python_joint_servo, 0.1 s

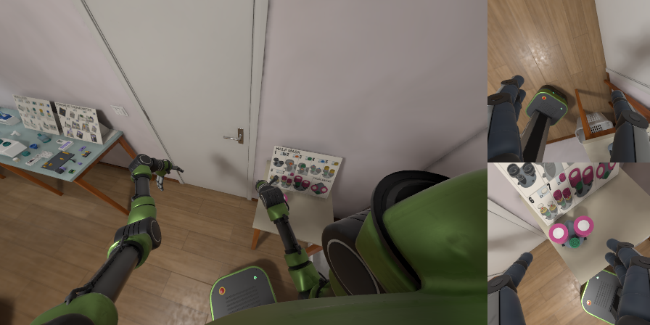R joints -1 -18 121 -5 -52 146, 462 -281 1055, 25 -43 -87, -90 -44 -4, 112, tips 0 -65 145, 12 64 146, -12 64 147. L joints 6 35 55 38 -71 110, 717 222 1031, 5 0 -100, 55 -84 3, 126, tips 0 75 145, 12 -74 147, -12 -74 147. Torso joints 833. Base. Camera 106 -22 1833, 59 -19 -79, -30 -95 0
right.servo_j([-0.019, -0.322, 2.113, -0.081, -0.909, 2.542])
right.gripper.move(0.112)
right.move_thumb(0.000, -0.065, 0.145)
right.move_index(0.012, 0.064, 0.146)
right.move_middle(-0.012, 0.064, 0.147)
left.servo_j([0.103, 0.610, 0.965, 0.656, -1.238, 1.920])
left.gripper.move(0.126)
left.move_thumb(0.000, 0.075, 0.145)
left.move_index(0.012, -0.074, 0.147)
left.move_middle(-0.012, -0.074, 0.147)
torso.move(0.833)
base.move(0.000, 0.000, 0.000)

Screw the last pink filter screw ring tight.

right.servo_j([-0.139, -0.440, 2.232, -0.177, -0.863, 2.443])
right.move_middle(-0.012, 0.063, 0.146)
left.servo_j([0.103, 0.611, 0.962, 0.657, -1.235, 1.918])
